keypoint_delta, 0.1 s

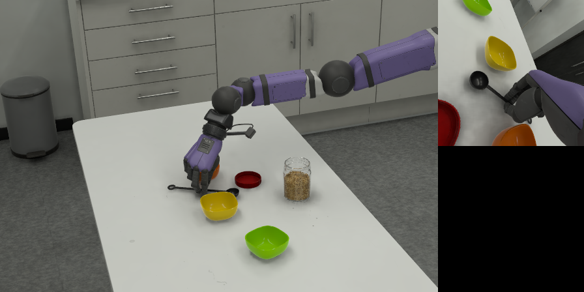R -79 956 1644, -15 99 8, -45 0 -89, 2, tips 15 40 121, 24 56 121, 7 58 122, -8 29 70, -16 30 60. Camera 971, -2 45 89, 100 4 0

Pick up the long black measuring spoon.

R500489500498500496502500504t501508497i499494498m499494498r500499497l500500498
